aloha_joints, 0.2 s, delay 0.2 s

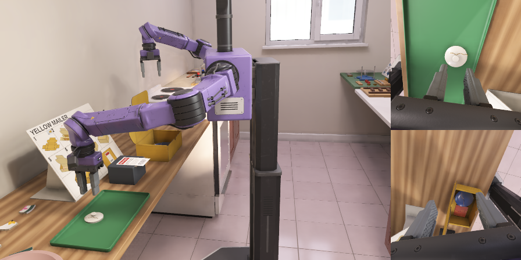R joints 126 76 78 116 -20 -137 -10, 409 -331 1191, 0 0 -100, -97 -23 0, 70. L joints 77 74 92 90 -65 -96 -56, 501 452 948, 0 0 -100, 98 -19 0, 31. Torso joints 824. Base. Camera 110 1423 1439, 5 -95 -30, -100 -4 -5
[1.351, 1.286, 1.606, 1.565, -1.126, -1.672, -0.978, 0.33, 2.197, 1.324, 1.369, 2.019, -0.355, -2.386, -0.177, 0.74, 0.824, 0.000, 0.000, 0.000]

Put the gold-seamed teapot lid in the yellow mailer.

[1.298, 1.256, 1.574, 1.523, -1.183, -1.563, -1.029, 0.33, 2.197, 1.322, 1.369, 2.017, -0.355, -2.386, -0.177, 0.74, 0.824, 0.000, 0.000, 0.000]
